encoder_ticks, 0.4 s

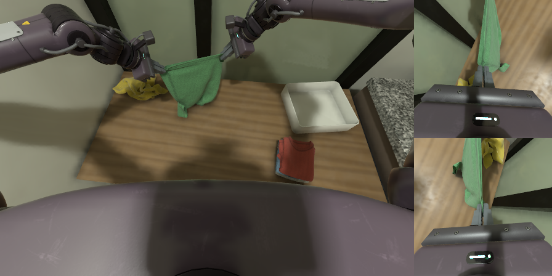R joints 108 24 -126 72 -31 30 42, 671 -61 290, 24 50 -83, 87 27 41, 3. L joints 101 57 -108 104 -41 -1 57, 599 166 289, 48 -40 -78, -87 -26 -41, 2. Torso joints 811. Base. Head 0 64. Camera 119 1 720, 43 0 -90, 0 -100 0
3280,2325,618,2862,1700,2388,2524,3,3193,2702,823,3233,1580,2032,2692,2,811,0,0,2048,2049,2777

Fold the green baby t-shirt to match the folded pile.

3270,2363,627,2907,1673,2357,2501,1,3174,2688,820,3257,1580,2003,2716,0,812,0,0,2048,2049,2777
